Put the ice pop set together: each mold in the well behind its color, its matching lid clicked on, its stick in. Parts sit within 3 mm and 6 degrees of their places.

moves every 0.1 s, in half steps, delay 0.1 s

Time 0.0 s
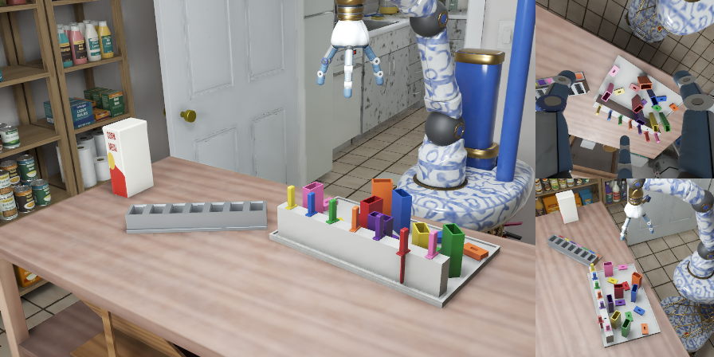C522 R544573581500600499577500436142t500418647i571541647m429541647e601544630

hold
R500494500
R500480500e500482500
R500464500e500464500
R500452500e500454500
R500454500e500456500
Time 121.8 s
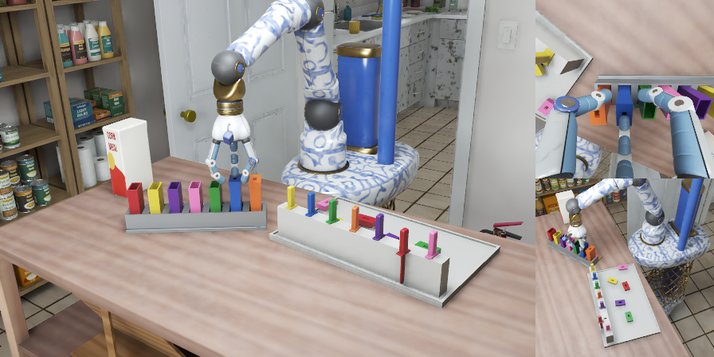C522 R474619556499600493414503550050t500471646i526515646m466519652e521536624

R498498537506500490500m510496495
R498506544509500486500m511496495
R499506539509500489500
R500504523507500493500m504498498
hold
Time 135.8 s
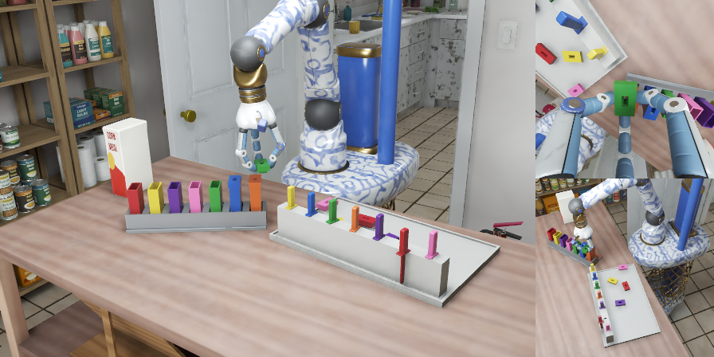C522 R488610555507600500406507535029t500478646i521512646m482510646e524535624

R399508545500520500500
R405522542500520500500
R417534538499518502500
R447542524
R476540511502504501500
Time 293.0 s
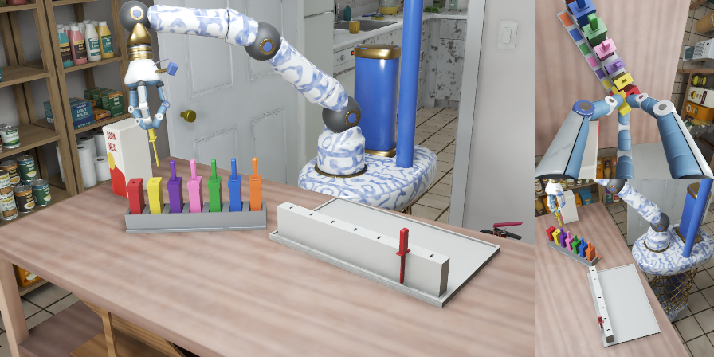C522 R425590573509594468414491450009t500488647i510506646m487507646e493554621

R503510464501502510500
R503510462500502512500
R503514469501500510500t499509496i494495496m508493495
R504520479501500506500t499508496i495496497m508494496
R501522491t499508496
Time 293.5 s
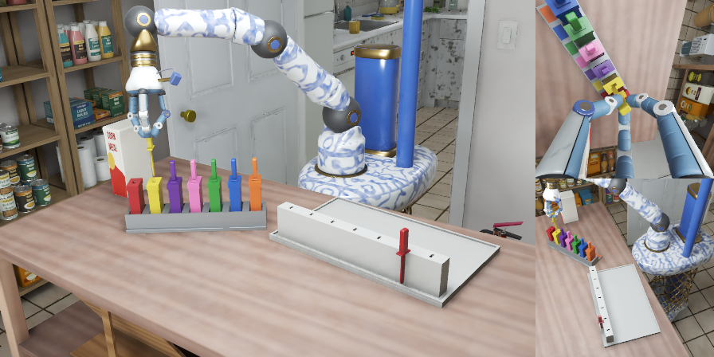C522 R426593565502595468415485450009t500488647i510506646m487507646e497552617

R501524498t499508496
R500536500t499508496m508494495
R500550500
R500560500
R500564500t499509495i493495496m509493494
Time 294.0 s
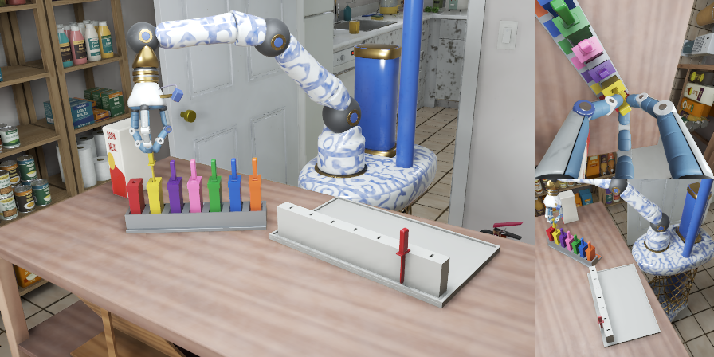C522 R426604564501595469415485450009t500488647i510506646m487507646e499550616

R500554500t499510495i491494495m510492494
R500540500t499511494i490493494m511491493e505502492
R500520500t499509495i492495495m509492494
Rt499508496i495496497m508494495
Rt499509496i494495497m509493495
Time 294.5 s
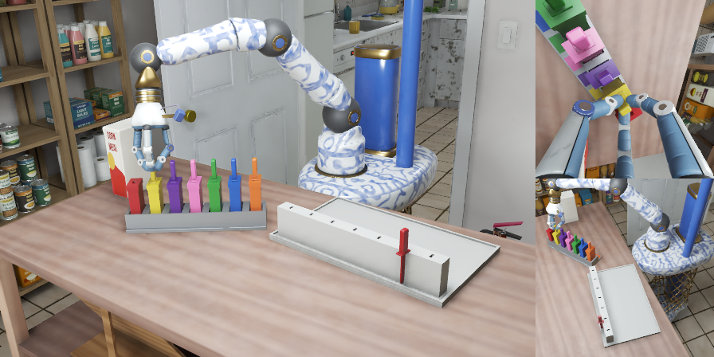C522 R426614563501595469415484450008t500489646i510505646m488506645e499550615

Rt499510495i492494496m510492494
Rt499508496i493495496m508493495
Rt500503499i498498499m503498499
Rt500499500i501500500m499500500
Rt500498500i501501500m499501500
Rt500498500i502501500m498501500
R500502500t500498500i502501500m498501500
Rt500493500i506503500m494503500
Rt500493500i506503500m494503500
Ri505503500m496503501
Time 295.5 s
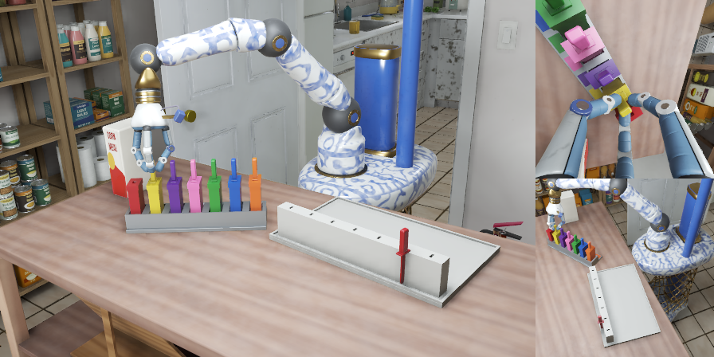C522 R426614563501595469415485450016t500485646i513507646m485509646e499551615

Rm499501501
Rt500499500m501500501
hold
R500496500
R500478500
R504458498
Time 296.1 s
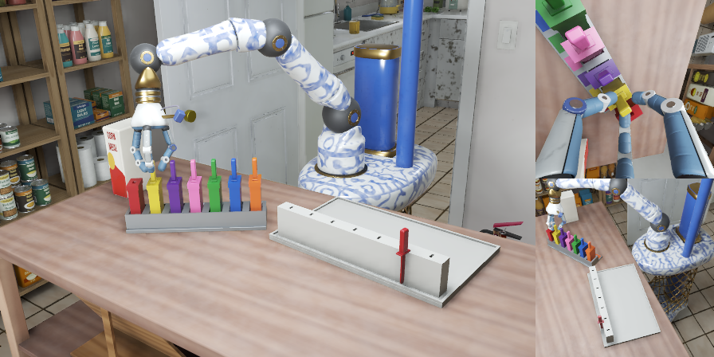C522 R426614563501595469415484450026t500479646i518510646m482511647e499551615

R521444489500504500500
R540442478500508500500
R567454462499512502500
R585472452502516501500
R595488446502518501500
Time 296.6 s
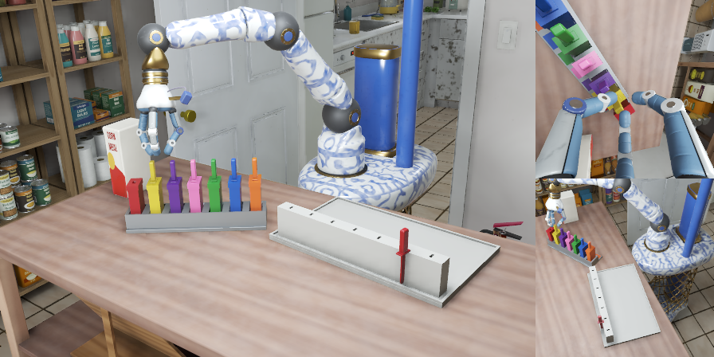C522 R433602559499595468412484455026t500479646i518510646m482511647e506545615

R597496448500518500500
R597502448500516500500
R597504448500516500500
R596506445500518500500
R595506446500518500500
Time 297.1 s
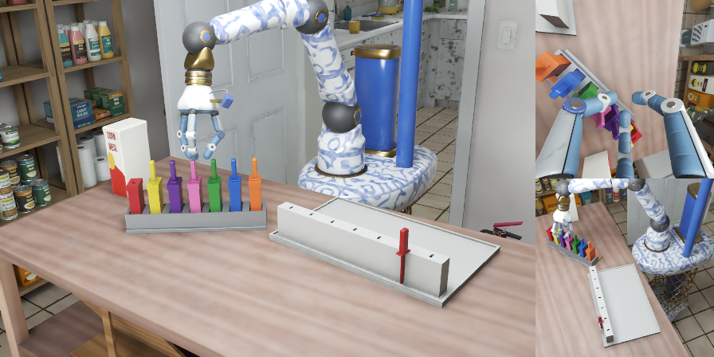C522 R458601545493595469406483469026t500479646i518510646m482511647e524537616

R595506446500516500500
R595506446500516500500
R598506446499518502500
R598504446499518502500
R595504446499518502500
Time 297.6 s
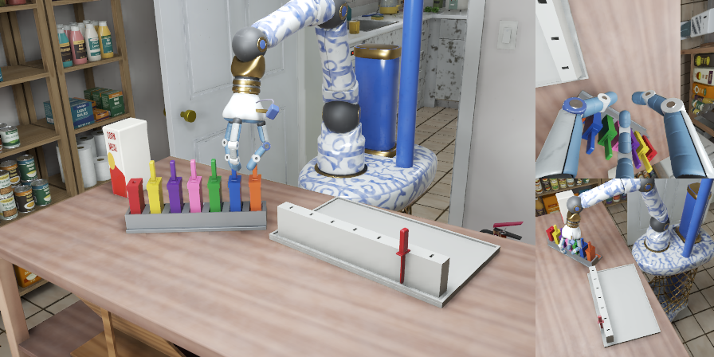C522 R483603531488595471403483485026t500479646i518510646m482511647e536534616

R593506445497518501500
R595508446497516501500
R597506448497516501500
R595506446497518501500
R596506445497518501500
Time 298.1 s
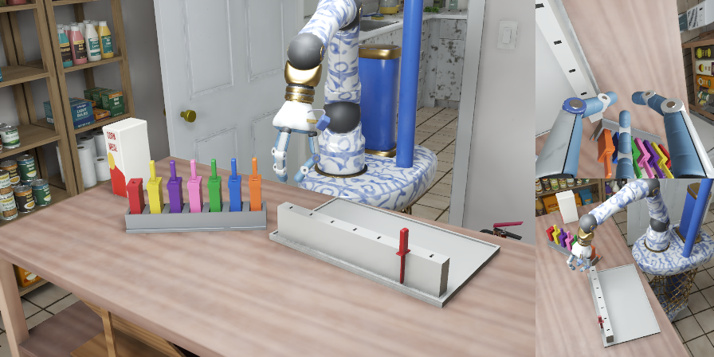C522 R508604517483594472402482500026t500479646i518510646m482511647e544536611

R596506445497516501500
R595506446497516501500
R595506446496518502500
R598508446496518502500
R598510446496516502500
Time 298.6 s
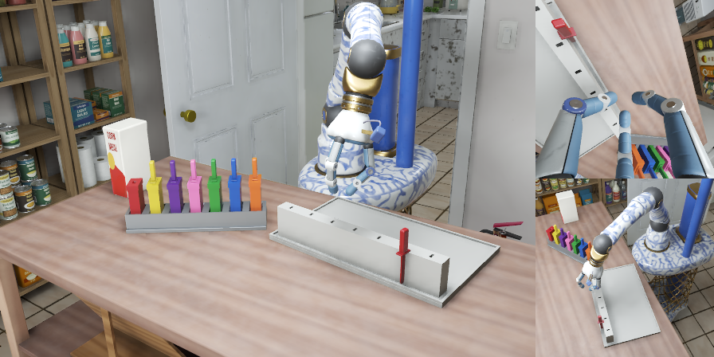C522 R533606503477594473403481516026t500479646i518510646m482511647e555542601

R595512446496516502500
R590518450494516501500
R581524454496514500500
R555528469497508501500
R530530483497504501500
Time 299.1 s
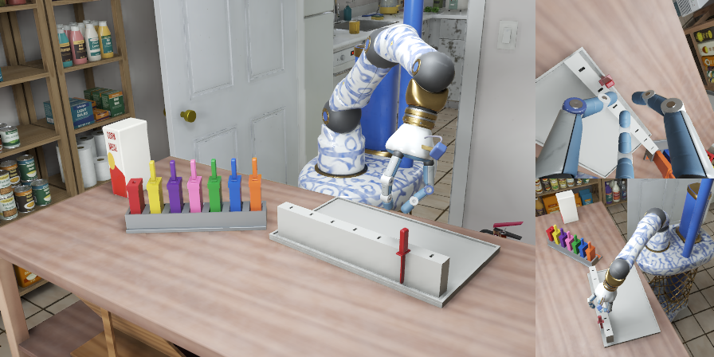C522 R557610490472593474407481531026t500479646i518510646m482511647e566557587

R510518495
hold
hold
hold
hold
hold
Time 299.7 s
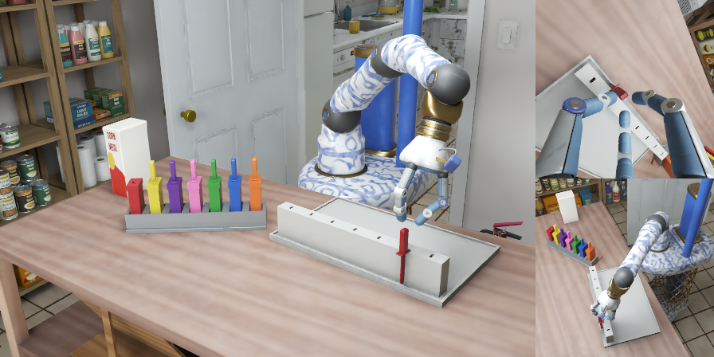C522 R561614488472592474408481533026t500479646i518510646m482511647e568560585

R492510495502498497500
R486518491503496495500
R486526491
R495530497
R500530500
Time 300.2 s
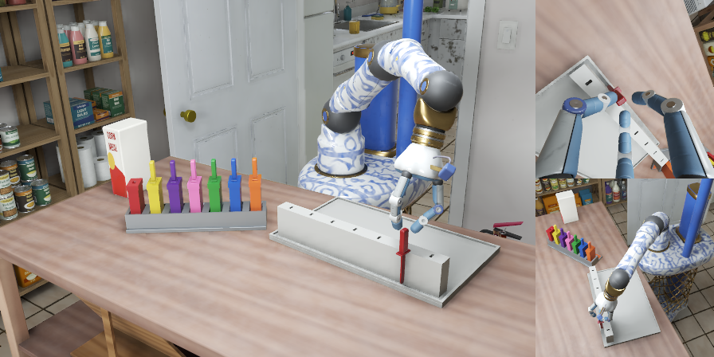C522 R559618486474593475407482531026t500479646i518510646m482511647e567561583

R500526500
R499516502
hold
hold
hold
Rt500505500i497498500m504497500
